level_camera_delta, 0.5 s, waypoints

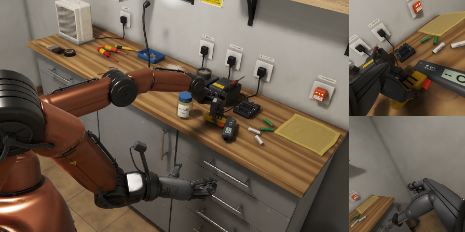R 89 570 585, 54 28 79, 83 -1 -56, 81, tips 13 -11 103, 17 86 105, 4 89 105, -11 90 102. L 224 761 1103, 24 95 -19, -63 0 -78, 27, tips 15 -16 105, 16 -56 105, 3 -55 105, -10 -53 102. Camera 1668, 4 57 82, 100 -6 0

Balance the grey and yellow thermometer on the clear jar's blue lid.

R500500500t500499500i500503499m500500500r500500500 L478394512499498500485t500466488i500517494m501510496r500504499
